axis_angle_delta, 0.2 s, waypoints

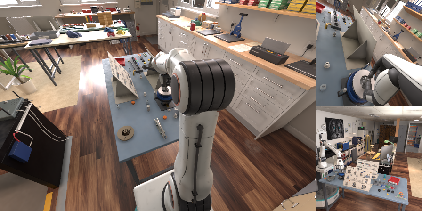R 656 -194 154, -1 -1 -100, 69 -72 0, 4, tips 25 48 155, 25 85 157, 9 62 105, -14 57 94, -31 55 85. Base. Head -22 45. Camera 17 125 689, 66 -27 -71, -37 -93 0

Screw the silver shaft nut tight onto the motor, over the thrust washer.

position: 0.1 -0.1 0.1; rotation: 0.02 -0.05 1.00 12.5; gripper: 0.4; thumb: -0.1 0.0 0.0; index: 0.1 0.0 0.0; middle: 0.0 0.0 -0.1; ring: 0.0 0.0 -0.1; little: 0.0 0.1 -0.1
base: 0.0 0.0 0.0
